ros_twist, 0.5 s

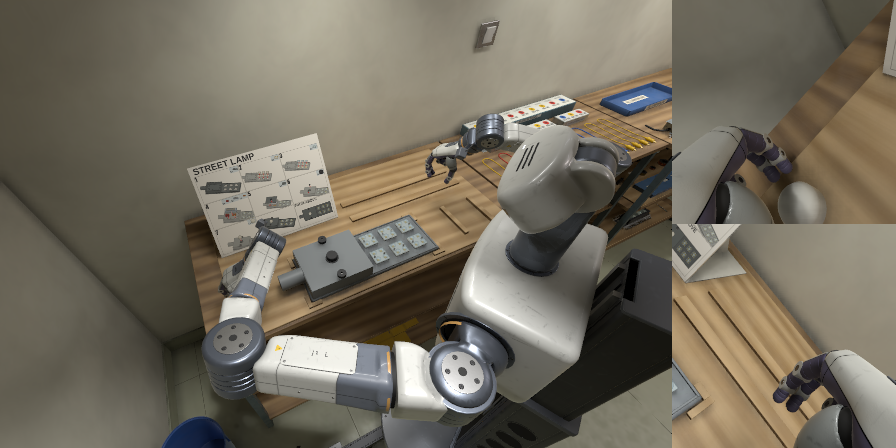R 352 -408 180, 0 0 -100, 99 -15 0, 42, tips 15 18 124, 24 75 126, 6 75 125, -10 40 66, -21 39 60. L 642 215 46, 0 0 -100, -69 -73 0, 56, tips 15 -11 124, 23 -82 125, 6 -82 125, -10 -40 66, -21 -39 60. Base. Camera 97 454 854, 43 -54 -72, -80 -60 -4

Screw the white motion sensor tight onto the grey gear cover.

right_twist: {linear: {x: 0.000, y: 0.000, z: 0.000}, angular: {x: 0.00, y: 0.00, z: 0.00}}
right_gripper: {position: 0.042}
right_thumb: {thumb_x: 0.000, thumb_y: 0.000, thumb_z: 0.000}
right_index: {index_x: 0.000, index_y: 0.000, index_z: 0.000}
right_middle: {middle_x: 0.000, middle_y: 0.000, middle_z: 0.000}
right_ring: {ring_x: 0.000, ring_y: 0.000, ring_z: 0.000}
right_little: {little_x: 0.000, little_y: 0.000, little_z: 0.000}
left_twist: {linear: {x: 0.000, y: 0.000, z: -0.024}, angular: {x: 0.00, y: 0.00, z: 0.00}}
left_gripper: {position: 0.054}
left_thumb: {thumb_x: -0.001, thumb_y: -0.007, thumb_z: 0.000}
left_index: {index_x: 0.000, index_y: 0.005, index_z: 0.000}
left_middle: {middle_x: 0.000, middle_y: 0.007, middle_z: 0.001}
left_ring: {ring_x: 0.000, ring_y: 0.000, ring_z: 0.000}
left_little: {little_x: 0.000, little_y: 0.000, little_z: 0.000}
cmd_vel: {linear: {x: 0.000, y: 0.000}, angular: {z: 0.000}}
